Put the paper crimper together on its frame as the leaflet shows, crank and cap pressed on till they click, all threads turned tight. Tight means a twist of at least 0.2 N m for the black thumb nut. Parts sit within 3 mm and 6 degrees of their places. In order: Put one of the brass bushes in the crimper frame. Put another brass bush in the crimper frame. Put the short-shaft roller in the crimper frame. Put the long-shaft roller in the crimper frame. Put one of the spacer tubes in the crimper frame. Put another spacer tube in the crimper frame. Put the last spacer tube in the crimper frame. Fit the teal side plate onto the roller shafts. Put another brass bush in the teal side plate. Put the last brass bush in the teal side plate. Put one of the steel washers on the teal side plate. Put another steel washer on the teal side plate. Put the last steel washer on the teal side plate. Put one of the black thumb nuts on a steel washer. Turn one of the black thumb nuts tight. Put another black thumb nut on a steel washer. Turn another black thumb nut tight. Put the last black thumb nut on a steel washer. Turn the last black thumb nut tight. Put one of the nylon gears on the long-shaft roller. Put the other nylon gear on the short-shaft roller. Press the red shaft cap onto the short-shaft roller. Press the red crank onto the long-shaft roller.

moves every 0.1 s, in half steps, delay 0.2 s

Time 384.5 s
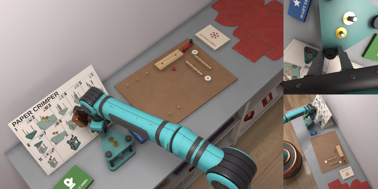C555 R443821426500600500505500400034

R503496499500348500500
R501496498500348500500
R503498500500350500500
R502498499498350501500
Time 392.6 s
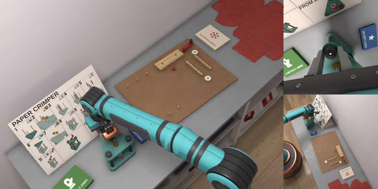C555 R443821426500600500577500564033

hold
hold
hold
R503498500500544500488
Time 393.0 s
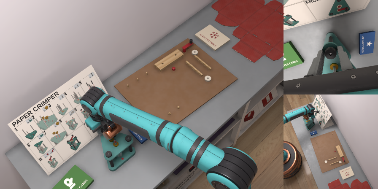C555 R443821426500600500573500568033

R503498500500586500500
R503498500500624500500
R503498499500636500500
R503498499500640500500
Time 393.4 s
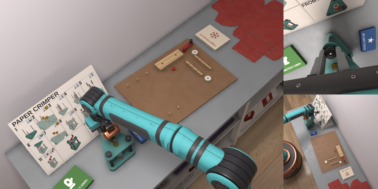C555 R443821426500600500588500547024

R502498498500642500500
R504498498500642500500
R504498499500642500500
R504498499500642500500
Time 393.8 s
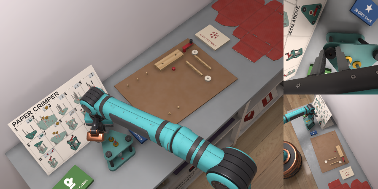C555 R443821426500600500596500472024

R504498499500642500500
R504498499500642500500
R504498498500640500500
R505498498500640500500
